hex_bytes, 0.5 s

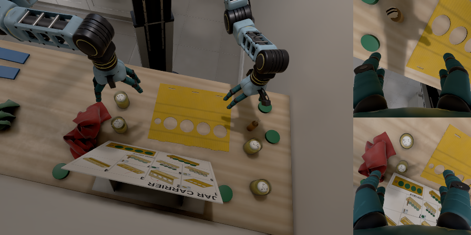R -164 547 325, 0 100 0, 96 0 27, 112, tips 19 -66 131, 19 66 131, -19 66 131, -19 -66 131. L 287 658 362, 0 100 0, -96 0 -27, 112, tips 19 66 131, 19 -66 131, -19 -66 131, -19 66 131. Base. Camera 1648, 4 92 39, 100 -4 0

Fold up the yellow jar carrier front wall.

8037F79838008008000008008008008008008008008008008008008007FC80A9848008008000008008008008008008008008008008008008007FF7FB803
